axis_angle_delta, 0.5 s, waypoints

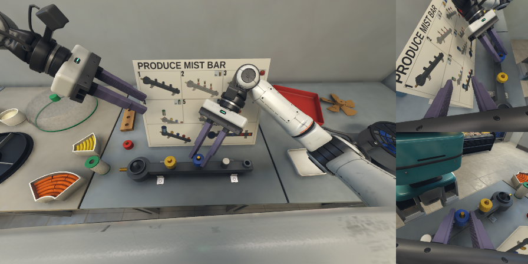R 311 -15 107, -59 52 -63, 66 75 0, 33. L 447 147 212, 13 -65 -75, -98 -19 0, 46. Base. Head -3 54. Camera 143 -4 474, 59 -3 -81, -5 -100 0

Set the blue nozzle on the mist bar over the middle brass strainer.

right position: 0.0 0.0 -0.6; rotation: 0.01 -0.04 1.00 3.8; gripper: 2.9
left position: 0.1 0.0 0.0
base: 0.0 0.0 0.0
head: 0.1 -0.1
